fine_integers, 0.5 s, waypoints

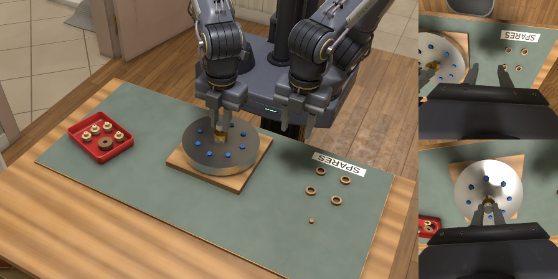R 457 39 111, 0 0 -100, 0 100 0, 21. L 416 209 137, 1 0 -100, -1 100 0, 44. Base. Camera 1171 414 822, -63 -36 -69, -49 87 -1
45729,3871,11064,49,31406,-45,2091,41576,20924,13650,-197,31361,-57,4377,0,0,0

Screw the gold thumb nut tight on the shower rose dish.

45683,3906,10306,49,31409,-24,21,41560,20916,13656,-196,31359,-57,4378,8,-5,-2
